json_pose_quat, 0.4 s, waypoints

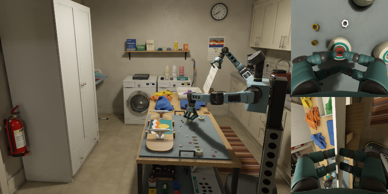R 483 -419 410, 42 13 -90, -86 -27 -44, 0, tips 19 -7 107, 19 5 108, -19 6 108, -19 -7 108. L 534 201 35, 0 0 -100, -61 -79 0, 10, tips 19 14 108, 19 -13 109, -19 -6 108, -19 6 108. Base. Camera 54 1954 738, 45 -85 -26, -88 -47 -1
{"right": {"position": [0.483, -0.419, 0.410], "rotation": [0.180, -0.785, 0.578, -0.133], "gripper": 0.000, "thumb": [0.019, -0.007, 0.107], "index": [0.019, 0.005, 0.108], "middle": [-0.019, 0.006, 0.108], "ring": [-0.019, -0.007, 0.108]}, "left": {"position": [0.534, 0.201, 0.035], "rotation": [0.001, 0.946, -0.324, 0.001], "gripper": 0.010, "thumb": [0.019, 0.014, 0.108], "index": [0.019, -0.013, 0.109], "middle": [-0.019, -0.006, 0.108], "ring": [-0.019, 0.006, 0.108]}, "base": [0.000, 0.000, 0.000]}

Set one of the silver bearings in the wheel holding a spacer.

{"right": {"position": [0.483, -0.418, 0.411], "rotation": [0.178, -0.786, 0.577, -0.134], "thumb": [0.019, 0.002, 0.099], "index": [0.019, -0.007, 0.099], "middle": [-0.019, -0.008, 0.097], "ring": [-0.019, 0.010, 0.089]}, "left": {"position": [0.533, 0.201, 0.031], "rotation": [-0.004, 0.946, -0.323, 0.002], "gripper": 0.000, "thumb": [0.019, 0.009, 0.105], "index": [0.019, -0.006, 0.104], "middle": [-0.019, 0.000, 0.104], "ring": [-0.019, 0.001, 0.104]}}
